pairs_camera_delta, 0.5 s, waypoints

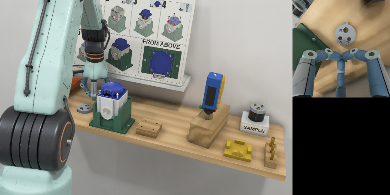R -183 4 1166, -6 89 45, -3 -46 89, 5, tips 0 -10 131, 9 5 132, -10 5 132. Base. Camera 591, 6 -89 -46

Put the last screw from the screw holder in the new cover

position x=+6 y=-75 z=-53 rotation rx=+1.5 ry=-24.2 rz=-12.3 grip=-2 thumb thumb_x=+0 thumb_y=-1 thumb_z=+0 index index_x=-2 index_y=+0 index_z=-1 middle middle_x=+2 middle_y=+0 middle_z=-1 | base forward=+0 left=+0 turn_left=+0.0
